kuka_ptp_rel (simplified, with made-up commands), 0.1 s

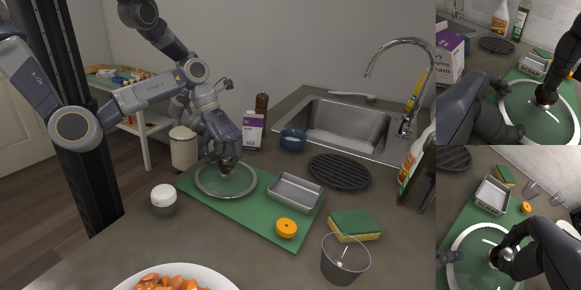R joints -15 48 -52 72 1 -92 72, 516 91 86, 0 0 -100, 98 -20 0, 18, tips 16 30 124, 24 62 125, 6 64 125, -10 40 61, -21 40 56. L joints 82 44 -138 106 -42 -49 153, 463 142 37, 57 -55 -61, -74 -67 -8, 62, tips 19 -10 124, 23 -86 125, 9 -87 125, -10 -41 64, -21 -39 58. Torso joints 711. Base. Camera 806 -385 461, -48 71 -52, 82 57 2

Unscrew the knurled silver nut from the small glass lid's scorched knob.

R: PTP_REL {A1 4.50, A2 -1.22, A3 -1.05, A4 2.60, A5 5.05, A6 6.05, A7 -11.80}
R: GRIP(2.8)
R: SET_thumb({thumb_x 0.0, thumb_y 1.3, thumb_z -1.0})
R: SET_index({index_x -0.1, index_y -1.7, index_z -0.4})
R: SET_middle({middle_x 0.8, middle_y -1.2, middle_z 0.0})
R: SET_little({little_x -0.3, little_y 1.0, little_z -1.3})
L: GRIP(62.7)
